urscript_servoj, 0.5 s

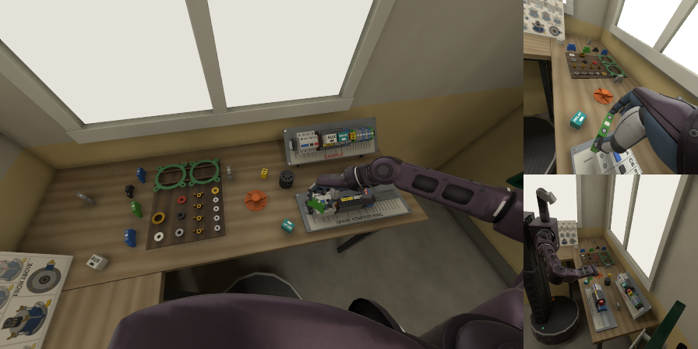R joints 69 65 -96 111 108 -40 -24, 385 -143 152, -29 18 -94, 52 86 1, 27, tips 13 10 105, 13 62 105, 6 37 53, -9 36 47, -18 35 43. Torso joints 716. Base. Camera 122 3 665, 56 5 -83, 8 -100 0
servoj([1.2123, 1.1321, -1.6692, 1.9332, 1.8772, -0.6963, -0.4187])
rq_move(168)
set_thumb([0.013, 0.010, 0.105])
set_index([0.013, 0.062, 0.105])
set_middle([0.006, 0.037, 0.053])
set_ring([-0.009, 0.036, 0.047])
set_little([-0.018, 0.035, 0.043])
set_torso([0.716])
set_base([0.000, 0.000, 0.0000])

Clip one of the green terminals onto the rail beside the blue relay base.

servoj([1.1831, 1.3013, -1.6000, 1.7164, 2.0625, -0.6787, -0.5019])
rq_move(217)
set_thumb([0.014, 0.025, 0.102])
set_index([0.014, 0.047, 0.102])
set_middle([0.006, 0.038, 0.053])
set_little([-0.018, 0.034, 0.043])
set_base([0.000, 0.000, -0.0001])
